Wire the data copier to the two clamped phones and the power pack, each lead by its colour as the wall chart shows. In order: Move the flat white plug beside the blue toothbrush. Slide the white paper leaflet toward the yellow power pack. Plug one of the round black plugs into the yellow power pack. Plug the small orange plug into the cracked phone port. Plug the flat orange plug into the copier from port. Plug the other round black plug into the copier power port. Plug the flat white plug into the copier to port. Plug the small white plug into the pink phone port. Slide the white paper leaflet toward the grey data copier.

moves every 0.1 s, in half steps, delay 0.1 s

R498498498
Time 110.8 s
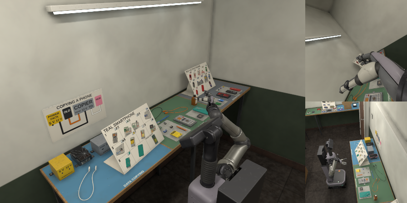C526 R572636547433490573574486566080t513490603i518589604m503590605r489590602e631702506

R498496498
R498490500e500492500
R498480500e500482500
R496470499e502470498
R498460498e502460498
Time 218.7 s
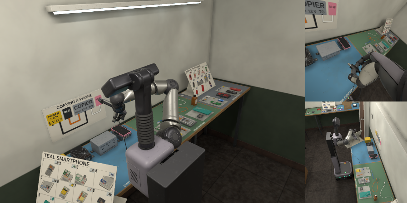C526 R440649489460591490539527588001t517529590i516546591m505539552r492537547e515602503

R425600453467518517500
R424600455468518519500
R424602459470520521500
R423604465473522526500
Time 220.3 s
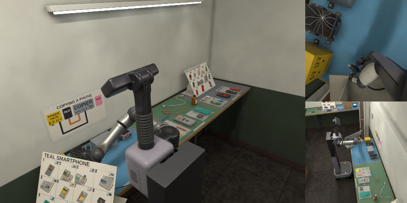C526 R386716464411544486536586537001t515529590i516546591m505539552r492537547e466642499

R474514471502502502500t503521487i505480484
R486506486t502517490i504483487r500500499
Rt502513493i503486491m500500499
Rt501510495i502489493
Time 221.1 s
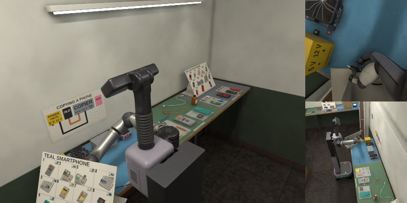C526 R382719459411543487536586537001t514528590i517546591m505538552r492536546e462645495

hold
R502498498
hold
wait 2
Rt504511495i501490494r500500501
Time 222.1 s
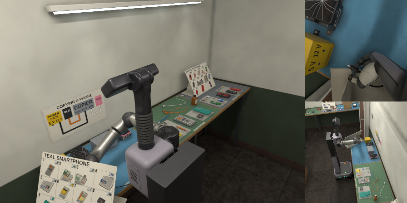C526 R382719459411543487536586537001t516527590i516546591m505538552r492536547e462645495

hold
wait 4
R493500507
R485500516
R473500526498502498500
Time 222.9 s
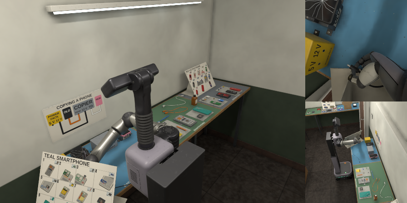C526 R381719460411543487536586537001t516527590i516546591m505538552r492537547e462645495

R466500535498504498500t501512494
R461500540498506498500
R460500542
R468498535498504500500
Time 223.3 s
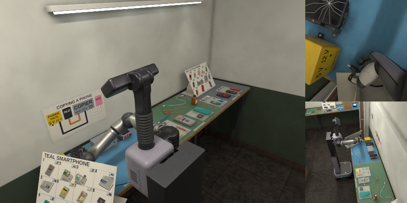C526 R376719466411544488537586536001t515528590i516546591m505538552r492537547e461645494

R475498526
R485498516
hold
hold
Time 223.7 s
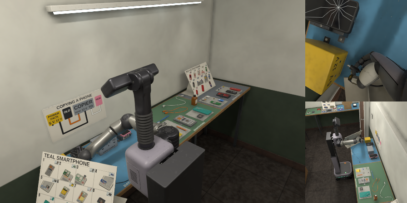C526 R371719471411544489538586534001t515528590i516546591m505538552r492537547e460646493

hold
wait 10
R497498504508498503500
R494498509513496508500
R492498511518496511500
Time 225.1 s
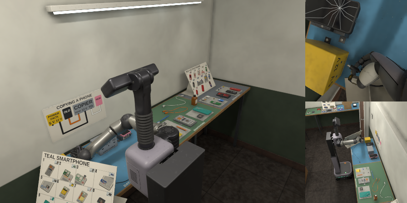C526 R371719472411544490538586535001t515528590i516546591m505538552r492537547e460646493

R492500513518496511500
R490498511515496509500
R492500509
R493500505
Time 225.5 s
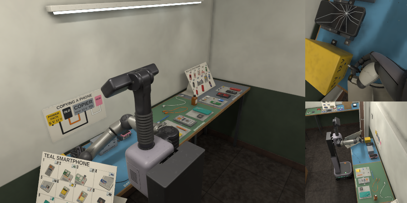C526 R369719474408539491531584545001t515528590i516546591m505538552r492537547e460647493

R495500503t502512493i502491495
R496498501
hold
R498500500498500500500
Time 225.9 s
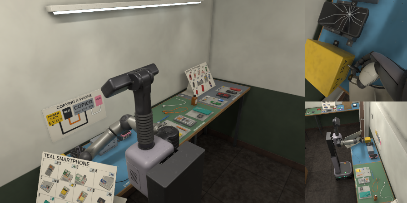C526 R368719475408538491530583546001t515528590i516546591m505538552r492537547e459647492

R498502500496500497500
hold
R498502498496498497500
R498502498496498497500t501511495i502490494
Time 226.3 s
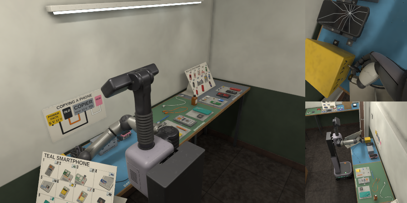C526 R367719475408539491531584545001t515528590i516546591m505538552r492537547e459647492

R498504498497498495500
R498504500497498495500
R498502500497496495500
R500500500495496495500
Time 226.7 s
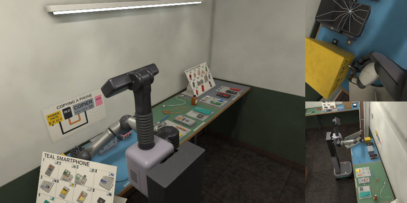C526 R367720475410541488533584544001t514528590i516546591m505538552r492537547e459648492

R502496500493496493500
R502494500491494490500
R500492502489494490500
R500492502489494490500t503512494i501489493
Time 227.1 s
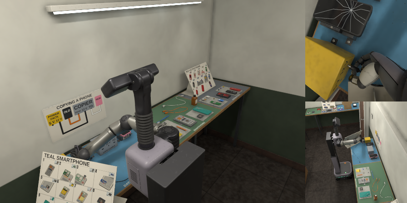C526 R367720475412544485535584541001t514528590i516546591m505538552r492537547e459647492

R500492502489494490500t503515492i502486491
Rt504517490i503484489
R500494502t504519489i503482487
R499494504t505521487i505481485
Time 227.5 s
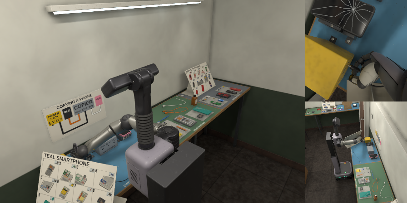C526 R368719475415548479538584538001t514529589i516546591m505538552r492537547e460647493

Rt505523484i505479483
R497498504500500500500
hold
R497500504
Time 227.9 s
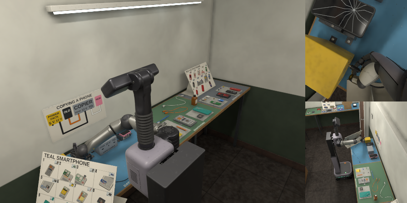C526 R368719475415548478538584537000t514529589i516546591m505538552r492537547e460647493

hold
hold
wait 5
R497498504498500498500
R497498504493502493500
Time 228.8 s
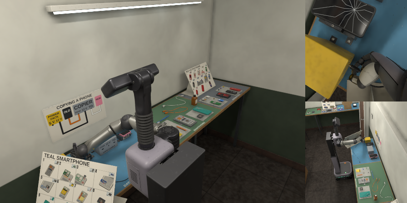C526 R367719475415548478538584537000t514529589i516546591m505538552r492537547e460647493

R497496504490502488500
R497496504488502488500
R497496504490502488500
R497496506
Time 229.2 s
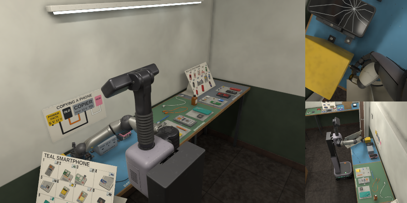C526 R367719475418552476543584533000t514529589i516546591m505538552r492537547e460648493

R495498507
hold
R493500507
R491500507
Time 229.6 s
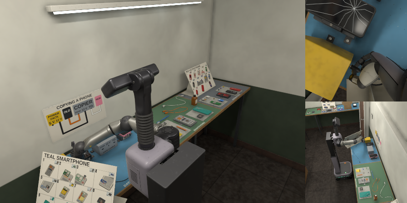C526 R367718475419554475546583530000t514529589i516546591m505538552r492537547e459649492

R491498507
R490498509
R492496511
R492496513
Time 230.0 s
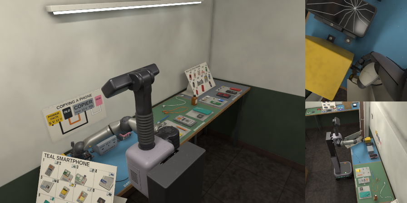C526 R367718475419554475546583530000t514530589i516547591m505538552r492537547e459649491

R490496512
R488498512
R488498512
R487498514
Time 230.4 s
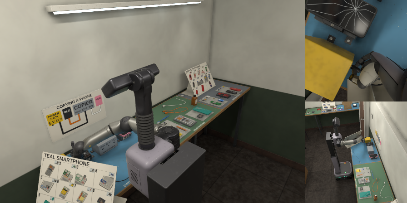C526 R367718476419554475546583530000t514530589i516547591m505538552r492537547e459650491

R486498514t506522486
R485498516
R488498512
R487498514
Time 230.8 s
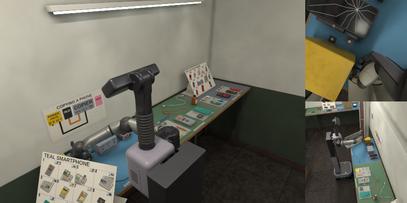C526 R366718476419554475546583530000t514530589i516547591m505538552r492537547e459650491

R487498514
R486498514
R483498515t505522485
R496502501500500500500
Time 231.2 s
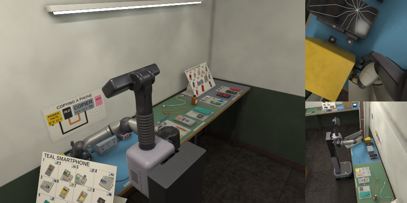C526 R366718477419554475546583530000t513530589i516547591m505538552r492537547e458650491

hold
hold
hold
hold
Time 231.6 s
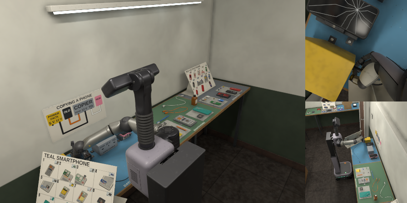C526 R366718477419553475546584530000t513530589i516547591m505538552r492537547e459650491

hold
R498502502t504518489i504482487
R498502500t501507496i501492496
Rt500499500i500500501
R498502498t500498500i500502500
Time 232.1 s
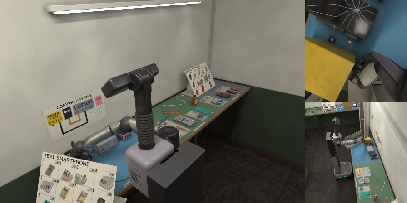C526 R366718477419554475546584530001t512529589i516547591m505538552r492537547e459650491

Rt500497500i500503500
Rt500496500i500503499
Rt501491502i499511500m500499504r500498503
Ri499509500m500498506r500499504
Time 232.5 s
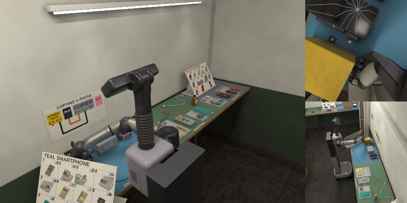C526 R366719477419554475546584530005t512526589i515550591m505538552r492537547e459650491

Rt502497501m500499507r500499504
Rr500499505
Rm500500504r500499504
Rm500501504r500499503
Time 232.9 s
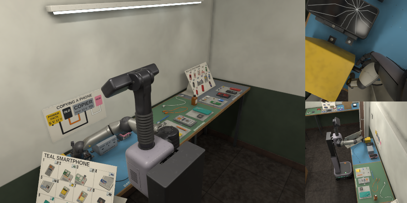C526 R366719477419554475546583530015t514520590i514559591m505536559r492534553e459650491

Rm500501504r500500502
Rm500501505
Rm500501505
R502498498m499501505
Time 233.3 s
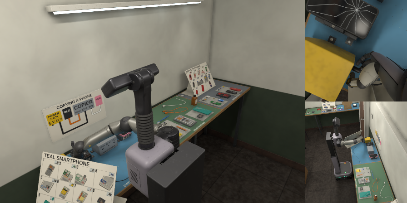C526 R366719477419554475546583530015t514520590i514559591m505536561r492534555e459650491

R508494499
R521490497
R534486493
R550484482m500500499
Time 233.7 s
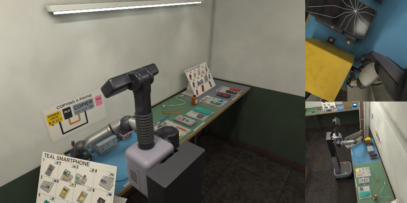C526 R368718477419554475546583530015t514520590i514559591m505537566r492534555e461647494

R558484471m500500498
R556488467
R543490473m501500498
R527494482
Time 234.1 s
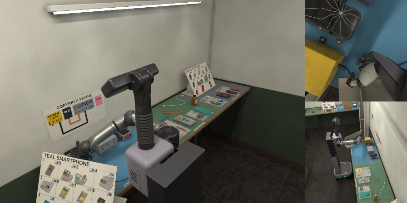C526 R378715472419553475546584530015t514520590i514559591m505537564r492534555e466642499

hold
hold
R500498498
hold
hold
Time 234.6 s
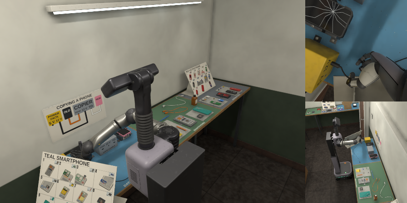C526 R380715471419554475546583530015t514520590i514559591m506537563r492534555e467641500

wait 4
R501490496
R503476496
R505452495
R507432493
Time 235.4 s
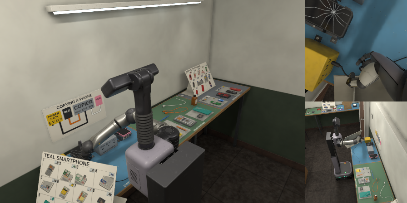C526 R380713471419554475546583530015t514520590i514559591m506537563r492534555e467641500

R508420491
R508418491
R505434493
R503454492
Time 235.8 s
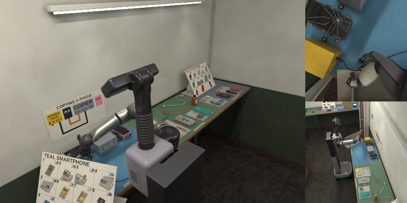C526 R382699470419553475546584530015t514520590i514559591m506537563r492534555e470632501

R501476496
hold
hold
hold
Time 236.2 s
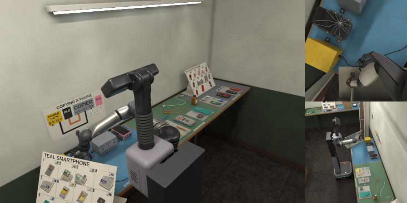C526 R382695469419554475546583530015t514520590i514559591m506537563r492534555e470630501

Ri500500501
Rt500498503i499503505m499500503
Rt500490511i500512512m499504519
Rt501479513i501523512m499520535
Rt500475509i505523507m499541536
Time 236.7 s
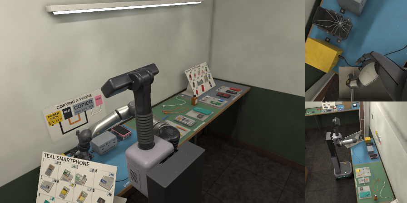C526 R382695469419554475546583530034t514510601i514573604m504541583r492534555e470630501

Rt499481503i505516501m500543522
Rt498490500i505507499m502533507
Rt499496499m501517500
hold
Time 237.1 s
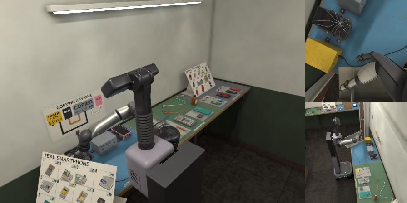C526 R382695469419554475546583530080t513491604i519589604m505585606r492534555e470630501

hold
R500496498t500508501i500496501m501495500
R500492498t500516501i500488501m501487500
R500488498i500487501m500487501
R500488498t499512500i500489500m500488500
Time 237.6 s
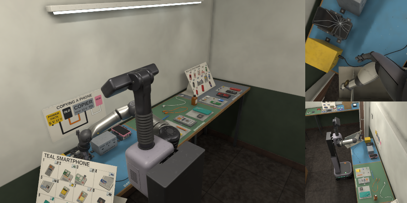C526 R382694469419554475546583530072t513498605i520583606m506583605r492534555e470630501

Rt499513500i500489500m500488500
Rt500514500i500489500m500488500
R500498498t500506500i500489500m500488500
Rt500504500i500495500m500495500
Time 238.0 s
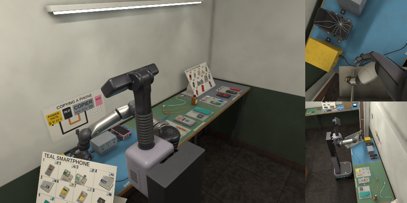C526 R382693469419554475546583530040t512515605i520568606m505567605r492534555e470630501

Rt500503500i500494500m500495500
Rt501511498i499494499m500495499r500500499
Rt500502500i500497500m500498500r500499500
Ri500499500 B500497500
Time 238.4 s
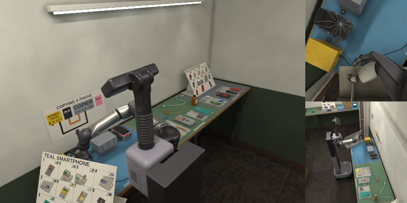C526 R382693469419554475546583530022t513523604i520558605m505558605r492534555e471630501

Rr500500501 B499491500
B499483500
B498476500
B498470500
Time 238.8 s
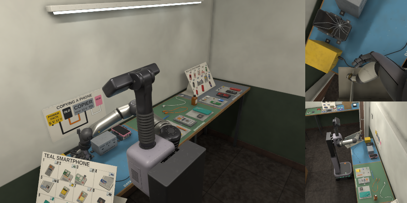C526 R385693472420554475546583530025t512520605i520558606m505559605r492534556e475630505

B498464500
B497458500
B497452501
B496447501
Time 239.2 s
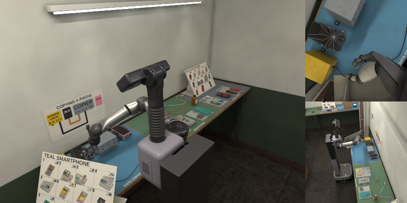C526 R395693481420554475546583530026t512520605i520558606m505559605r492534556e484630513

B496443500
B496439500
B496435500
B495431501
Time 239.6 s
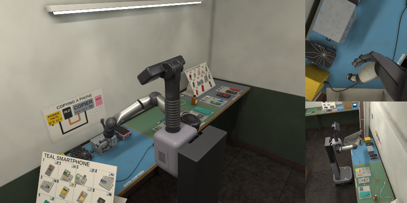C526 R415693500420554475546583530026t512520605i520558606m505559605r492534556e507630534

B495429501
B495427500
B495426500
B495426501
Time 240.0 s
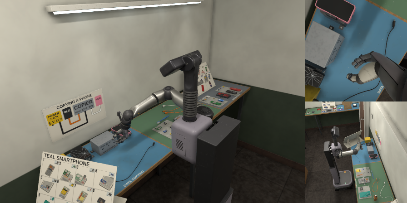C526 R435693518420554475546583530026t512520605i520558606m505559605r492534556e524630550

B495426501
B494427500
B495428500
B495430500
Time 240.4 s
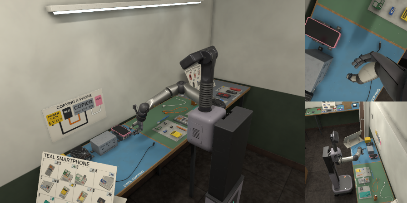C526 R458693539420554474546583530026t512520605i520558606m505559605r492534556e547630571

B496433501
B496436501
B496440500
B496444500
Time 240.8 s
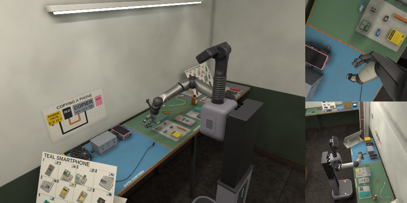C526 R480693559420554474546584530026t512520605i520558606m505559605r492534556e568630591

B496449500
B496454500
B497460500
B498466500
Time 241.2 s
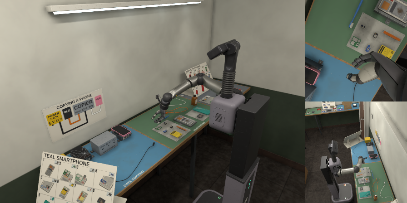C526 R498693575420554474546584530026t512520605i520558606m505559605r492534556e587630609

B498473500
B498479501
B499486501
B500493500
